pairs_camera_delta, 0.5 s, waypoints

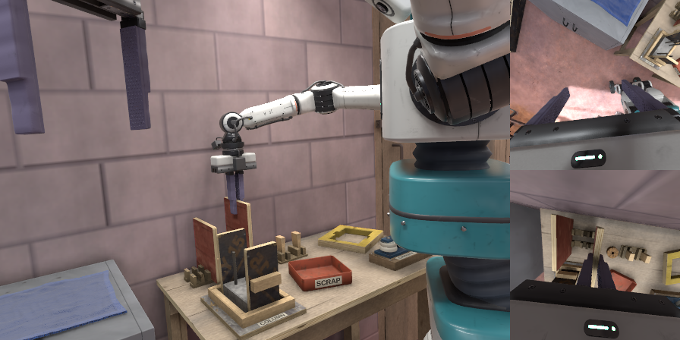R -54 118 1031, 6 99 12, 85 -12 51, 11. L -167 -52 356, 6 99 12, 37 -14 92, 128. Base. Camera 431, -6 -99 -12

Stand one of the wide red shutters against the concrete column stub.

R: position x=+75 y=+14 z=-163 rotation rx=+0.0 ry=-0.1 rz=+0.0 grip=-11 | L: position x=+0 y=+0 z=+0 | base forward=+0 left=+0 turn_left=+0.0
